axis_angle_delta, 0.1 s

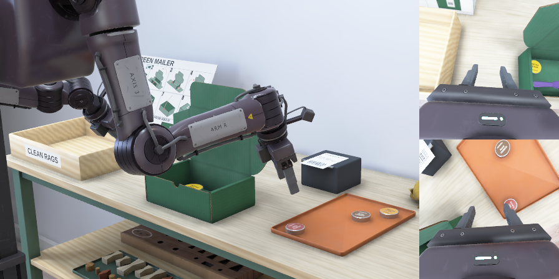R 500 -297 108, 35 -3 -93, -51 -85 -16, 65. L 436 209 134, 67 0 -74, 0 -100 0, 50. Base. Camera -669 -1228 631, 68 68 -27, 70 -71 -4

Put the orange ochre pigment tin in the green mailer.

right position: 4.5 -3.6 -1.0; rotation: -0.48 0.09 -0.87 6.3
left position: 0.1 0.0 0.0
base: 0.0 0.0 0.0
